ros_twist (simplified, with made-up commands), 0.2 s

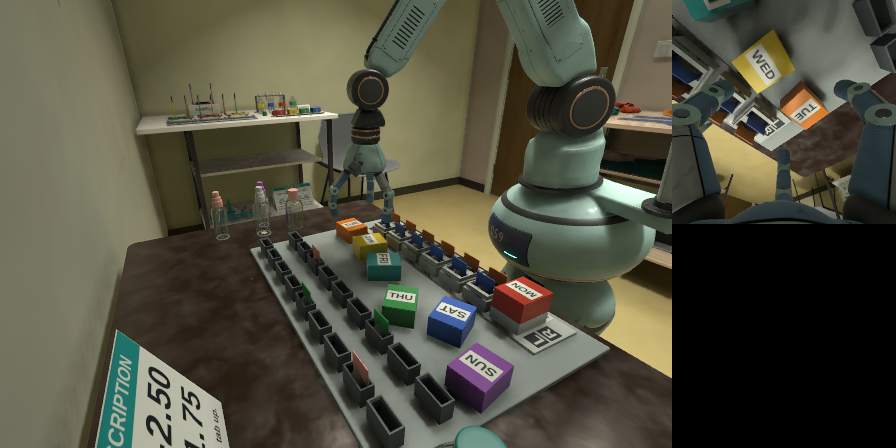R 414 -44 98, 2 -2 -100, 53 -85 3, 117, tips 0 -66 147, 58 33 147, -58 33 147. Base. Camera 607 656 376, -17 -90 -40, -98 19 -3

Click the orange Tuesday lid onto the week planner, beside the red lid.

twist: {linear: {x: 0.084, y: -0.207, z: -0.005}, angular: {x: 0.09, y: 0.04, z: -0.76}}
gripper: {position: 0.116}
thumb: {thumb_x: 0.000, thumb_y: 0.000, thumb_z: 0.000}
index: {index_x: 0.000, index_y: 0.000, index_z: 0.000}
middle: {middle_x: 0.000, middle_y: 0.000, middle_z: 0.000}
cmd_vel: {linear: {x: 0.000, y: 0.000}, angular: {z: 0.00}}
